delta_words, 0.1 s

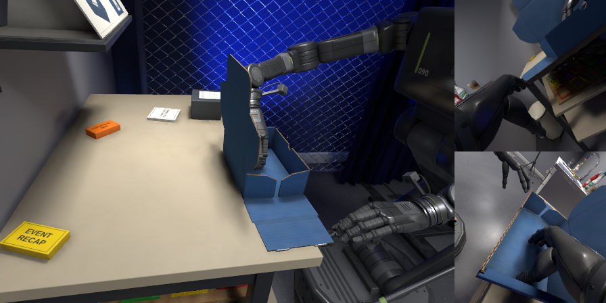R 112 417 695, 3 100 -1, 17 -2 -98, 78, tips 15 -2 125, 20 88 126, 4 94 125, -12 95 121, -27 96 106. L 319 461 450, -53 84 -7, 83 54 13, 96, tips 15 12 123, 21 -105 125, 4 -107 125, -13 -107 122, -27 -102 104. Base. Camera 1234, 4 50 86, 100 -8 0

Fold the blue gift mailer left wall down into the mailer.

R right 2 down 13 away 2 tipright 1 close 15t500509501i500502500m500497500r500500500l500500500 L left 11 down 34 near 1 tipnear 1 ccw 3 tipleft 4t500500500i500499499r500501500l499498499 B500500500
